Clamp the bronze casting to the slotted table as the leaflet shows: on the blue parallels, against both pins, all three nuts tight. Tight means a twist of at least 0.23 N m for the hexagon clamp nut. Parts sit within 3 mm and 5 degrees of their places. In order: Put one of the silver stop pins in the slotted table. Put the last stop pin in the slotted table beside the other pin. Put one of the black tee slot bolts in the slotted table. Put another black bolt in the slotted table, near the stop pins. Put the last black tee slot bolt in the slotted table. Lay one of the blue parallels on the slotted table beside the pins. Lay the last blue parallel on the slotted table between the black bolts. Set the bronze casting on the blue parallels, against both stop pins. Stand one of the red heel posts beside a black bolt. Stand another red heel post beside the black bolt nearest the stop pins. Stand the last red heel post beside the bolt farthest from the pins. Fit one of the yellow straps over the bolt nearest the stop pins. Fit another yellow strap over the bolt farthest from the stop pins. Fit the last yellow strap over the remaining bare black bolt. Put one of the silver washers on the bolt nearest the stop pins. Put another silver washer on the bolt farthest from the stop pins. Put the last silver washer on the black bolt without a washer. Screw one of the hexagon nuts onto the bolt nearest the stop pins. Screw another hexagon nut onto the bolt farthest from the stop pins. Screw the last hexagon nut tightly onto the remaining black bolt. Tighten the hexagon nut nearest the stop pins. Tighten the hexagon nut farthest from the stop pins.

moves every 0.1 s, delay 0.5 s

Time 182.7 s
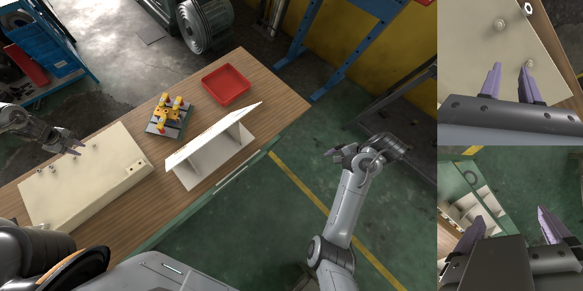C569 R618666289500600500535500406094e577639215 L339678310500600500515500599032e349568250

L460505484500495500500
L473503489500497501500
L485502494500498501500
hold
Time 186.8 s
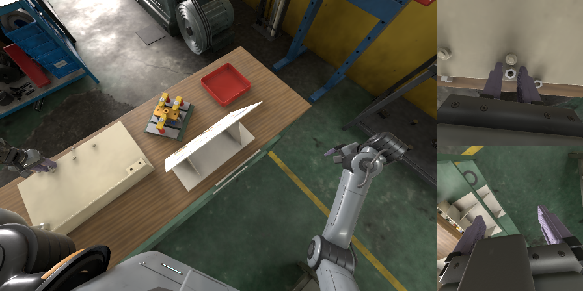C569 R618666289500600500535500406094e577639215 L302692294500600500417500444028e352573258

hold
hold
L500496500
L501489501
L508484504
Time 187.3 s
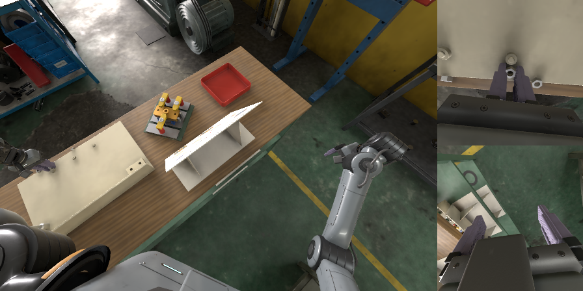C569 R618666289500600500535500406094e577639215 L302692294500600500417500444016e352573258

L520484511
L532487518500501499500
L542491522
L546492524500501500500
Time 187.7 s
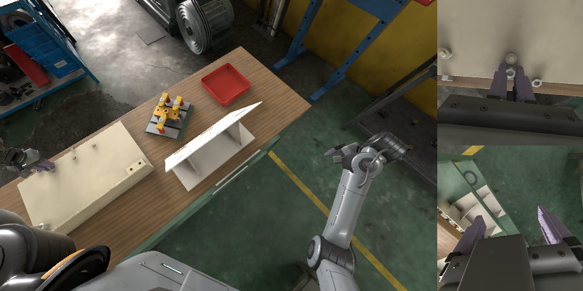C569 R618666289500600500535500406094e577639215 L302691294500600500417500444016e351572258

L547493525
L547493525500501500500
L547493525499502499500
L547492525
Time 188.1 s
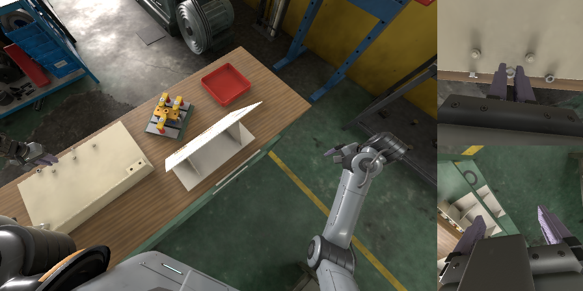C569 R618666289500600500535500406094e577639215 L312684300500600500417500445016e349569252

L547492526500501500500
L547493525500501500500
L547493525500502500500
L546493525
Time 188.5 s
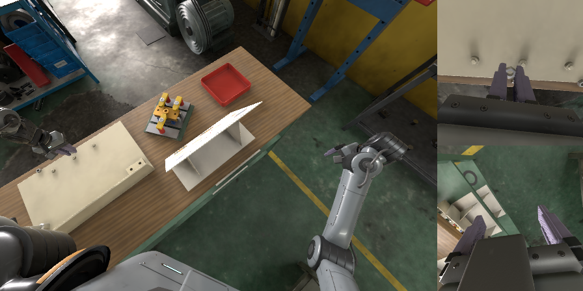C569 R618666289500600500535500406094e577639215 L333681311499600500416500446016e349568251

L546493525500501499500
L547493525500501499500
L547492525500502500500
L547492525
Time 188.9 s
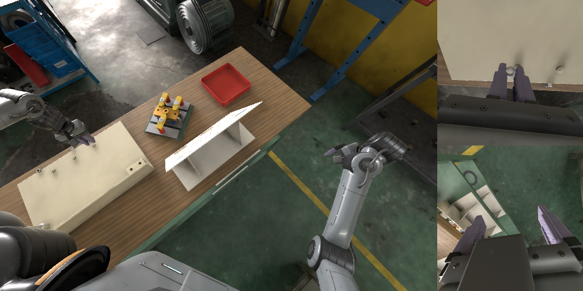C569 R618666289500600500535500406094e577639215 L354677322500600500415500448016e351569258

L547493525500501500500e521500532
L546493525500502500500
L546492526
L547493525500501500500
